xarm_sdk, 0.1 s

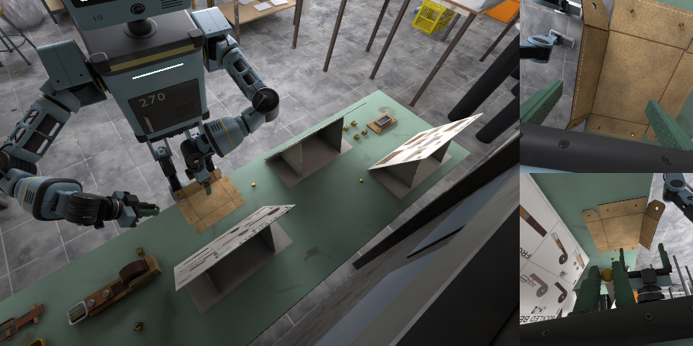R 453 -203 1014, -2 65 -76, -99 -13 -9, 17. L 344 -10 878, -1 0 -100, 99 12 -1, 109. Base. Camera 932 -102 1795, -46 30 -83, 50 86 3
right.set_servo_cartesian([452.8, -202.5, 1014.1, -173.3, 40.0, -78.0])
right.set_gripper_position(129)
left.set_servo_cartesian([344.3, -9.8, 878.0, -179.3, 0.2, 96.9])
left.set_gripper_position(841)
base.move(0.0, 0.0, 0.0)

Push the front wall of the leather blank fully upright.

right.set_servo_cartesian([452.9, -202.5, 1014.3, -173.2, 40.0, -78.0])
right.set_gripper_position(1)
left.set_servo_cartesian([344.3, -9.8, 876.0, -179.5, 0.2, 96.9])
left.set_gripper_position(740)
